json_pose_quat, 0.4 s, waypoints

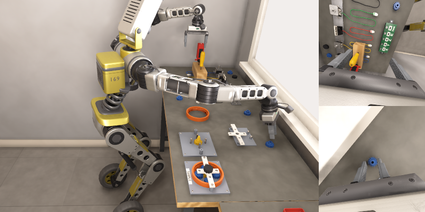R 530 -570 68, 19 -28 -94, -83 -56 0, 30. L 499 129 270, 1 0 -100, -92 39 0, 110. Base. Camera -356 -1249 773, 36 78 -51, 92 -39 4
{"right": {"position": [0.530, -0.570, 0.068], "rotation": [0.082, 0.871, -0.460, 0.153], "gripper": 0.030}, "left": {"position": [0.499, 0.129, 0.270], "rotation": [0.004, -0.552, 0.834, 0.000], "gripper": 0.110}, "base": [0.000, 0.000, 0.000]}

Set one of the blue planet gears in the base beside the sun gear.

{"right": {"position": [0.530, -0.571, 0.027]}, "left": {"position": [0.499, 0.129, 0.271]}}
